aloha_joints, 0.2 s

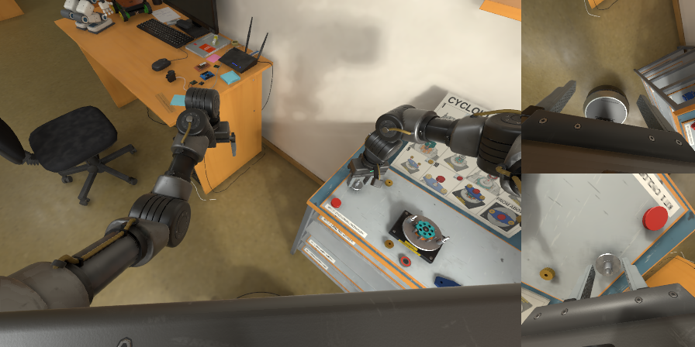R joints 70 37 -105 68 -59 -5 -62, 544 -372 46, 0 0 -100, -7 100 0, 50. L joints 38 -9 -12 68 3 -107 12, 621 121 148, 0 0 -100, 0 -100 0, 110. Torso joints 825. Base. Camera 121 -4 768, 55 -3 -83, -5 -100 0
[0.670, -0.152, -0.213, 1.180, 0.053, -1.865, 0.209, 1.00, 1.218, 0.650, -1.824, 1.190, -1.034, -0.094, -1.090, 0.45, 0.825, 0.000, 0.000, 0.000]

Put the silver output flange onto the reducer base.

[0.670, -0.152, -0.213, 1.181, 0.053, -1.866, 0.210, 1.00, 1.219, 0.651, -1.824, 1.192, -1.035, -0.094, -1.090, 0.09, 0.825, 0.000, 0.000, 0.000]
